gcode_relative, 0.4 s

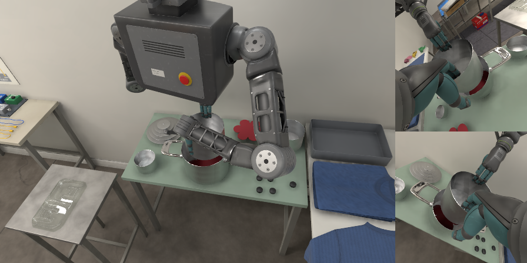R -33 -5 305, -12 -2 -99, 96 24 -12, 56, tips 15 11 124, 21 82 125, 4 82 125, -13 82 121. L 208 59 304, 12 4 -99, 94 32 12, 57, tips 15 -11 125, 21 -83 125, 4 -82 125, -12 -84 121. Base. Camera -645 -467 1171, 58 40 -71, 48 -87 -11

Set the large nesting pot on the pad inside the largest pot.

T1 G91 G1 X-2.8 Y0.2 Z-2.3 A-0.2 B0.2 C-0.9 S41.7
T1 M100 (middle) -0.4 1.0 0.6
T1 M100 (ring) 0.0 1.2 0.5
T2 G91 G1 X-2.0 Y-4.0 Z-2.2 A0.1 B-0.1 C-0.8 S41.9
T2 M100 (middle) -0.9 -0.3 -0.9
T2 M100 (ring) -0.2 1.1 0.5
